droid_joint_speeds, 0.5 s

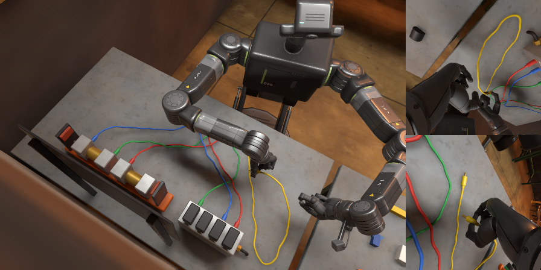R joints 97 23 -79 99 -79 84 87, 460 6 910, 51 17 -84, -84 31 -44, 3, tips 21 34 107, 18 57 107, 7 45 63, -10 43 56, -22 42 51. L joints 108 37 -89 67 -53 98 -74, 537 140 1001, -36 -86 -35, -3 -36 93, 14, tips 17 -26 107, 18 -68 108, 6 -43 74, -10 -41 66, -21 -39 60. Torso joints 197. Base. Camera 855 -111 1943, -43 -11 -90, -29 96 2

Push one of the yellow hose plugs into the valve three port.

[0.09, -0.07, -0.12, -0.07, -0.14, 0.21, -0.61, 1.00, 0.000, 0.000, 0.000, 0.000, 0.000, 0.000, 0.000, 0.000, 0.000, 0.000, 0.000, 0.000, 0.000, 0.000, 0.000, 0.00, 0.00, 0.00, 0.00, 0.00, 0.00, 0.00, 0.85, 0.000, 0.000, 0.000, 0.000, 0.000, 0.000, 0.000, 0.000, 0.000, 0.000, 0.000, 0.000, 0.000, 0.000, 0.000, 0.000, 0.000, 0.000, 0.000]
